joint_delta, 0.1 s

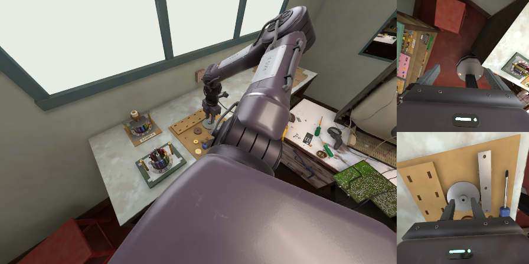R joints 11 113 -53 98 -47 18 31, 277 -604 50, 0 0 -100, -87 49 0, 38. L joints 146 26 -133 95 -75 48 146, 494 179 336, 0 0 -100, 0 -100 0, 110. Torso joints 727. Base. Head -63 50. Camera 89 -71 613, 28 -57 -77, -89 -45 0

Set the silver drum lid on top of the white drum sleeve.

R496490497495505493499500 E500500
